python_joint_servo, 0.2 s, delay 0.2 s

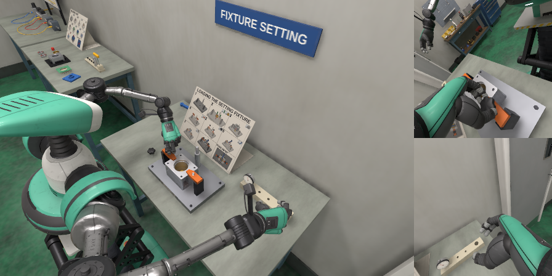R joints 48 129 -56 113 132 -16 43, 437 -527 287, 59 49 -64, 64 -77 1, 44, tips 15 17 124, 24 76 125, 7 77 125, -10 40 66, -21 39 59. L joints 100 37 -95 99 124 -65 -59, 416 4 153, 1 0 -100, 39 92 0, 26, tips 29 -23 124, 23 -66 126, 4 -61 125, -10 -43 56, -22 -41 51. Torso joints 275. Base. Camera 8 -691 963, 50 53 -68, 73 -68 0
right.servo_j([0.835, 2.251, -0.972, 1.975, 2.299, -0.277, 0.745])
right.gripper.move(0.044)
right.move_thumb(0.015, 0.017, 0.124)
right.move_index(0.024, 0.076, 0.125)
right.move_middle(0.007, 0.077, 0.125)
right.move_ring(-0.010, 0.040, 0.066)
right.move_little(-0.021, 0.039, 0.059)
left.servo_j([1.739, 0.640, -1.650, 1.722, 2.161, -1.138, -1.022])
left.gripper.move(0.026)
left.move_thumb(0.029, -0.023, 0.124)
left.move_index(0.023, -0.066, 0.126)
left.move_middle(0.004, -0.061, 0.125)
left.move_ring(-0.010, -0.043, 0.056)
left.move_little(-0.022, -0.041, 0.051)
torso.move(0.275)
base.move(0.000, 0.000, 0.000)

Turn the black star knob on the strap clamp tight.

right.servo_j([0.833, 2.247, -0.971, 1.970, 2.299, -0.278, 0.744])
right.gripper.move(0.045)
right.move_index(0.024, 0.077, 0.125)
right.move_middle(0.006, 0.076, 0.125)
left.servo_j([1.749, 0.669, -1.659, 1.770, 2.111, -1.070, -0.895])
left.gripper.move(0.012)
left.move_thumb(0.007, -0.052, 0.113)
left.move_index(0.021, -0.044, 0.119)
left.move_middle(0.005, -0.051, 0.120)
left.move_ring(-0.010, -0.044, 0.056)
left.move_little(-0.021, -0.041, 0.051)
